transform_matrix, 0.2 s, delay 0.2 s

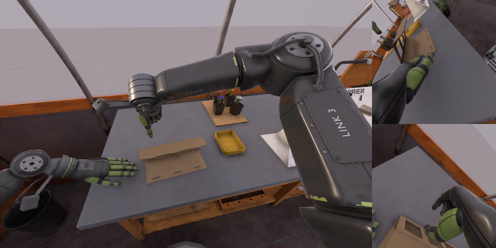R 488 41 958, 0 -1 -100, 100 8 0, 23, tips 15 21 125, 15 72 125, 6 44 74, -10 41 66, -22 39 60. L 392 215 803, 5 -10 -99, -11 99 -11, 29, tips 55 -104 74, 27 -143 97, 4 -153 102, -17 -145 98, -39 -121 88. Base. Camera 106 -15 1284, 75 -16 -64, -21 -98 0
right matrix: -0.079 0.997 -0.002 0.488 0.997 0.079 -0.006 0.041 -0.005 -0.003 -1.000 0.958; gripper: 0.023; thumb: 0.015 0.021 0.125; index: 0.015 0.072 0.125; middle: 0.006 0.044 0.074; ring: -0.010 0.041 0.066; little: -0.022 0.039 0.060
left matrix: -0.993 -0.112 0.046 0.392 -0.116 0.988 -0.102 0.215 -0.034 -0.107 -0.994 0.803; gripper: 0.029; thumb: 0.055 -0.104 0.074; index: 0.027 -0.143 0.097; middle: 0.004 -0.153 0.102; ring: -0.017 -0.145 0.098; little: -0.039 -0.121 0.088
base: 0.000 0.000 0.000

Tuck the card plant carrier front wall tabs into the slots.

right matrix: -0.081 0.997 -0.003 0.487 0.997 0.081 -0.004 0.045 -0.003 -0.003 -1.000 0.956; gripper: 0.022; thumb: 0.015 0.021 0.124; index: 0.015 0.073 0.125; little: -0.021 0.039 0.060
left matrix: -0.992 -0.116 0.048 0.392 -0.120 0.988 -0.102 0.210 -0.036 -0.107 -0.994 0.799; thumb: 0.055 -0.103 0.074; index: 0.027 -0.143 0.098; little: -0.040 -0.123 0.084
